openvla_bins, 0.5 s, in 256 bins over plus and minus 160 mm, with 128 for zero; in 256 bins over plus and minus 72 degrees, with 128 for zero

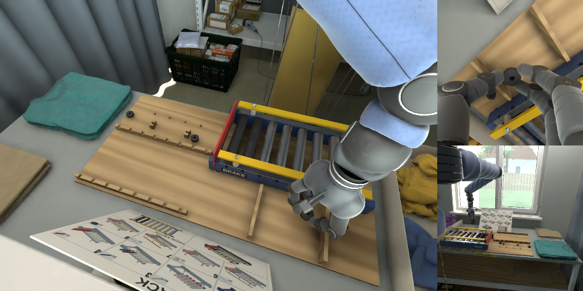R 209 156 511, 0 60 80, -47 -71 53, 18, tips 0 -21 176, 15 21 178, -15 19 178. Base. Camera 653, 0 -59 -81

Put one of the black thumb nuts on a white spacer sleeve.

173 97 136 129 83 67 5 128 129 128 128 127 128 128 128 128 128 128 128
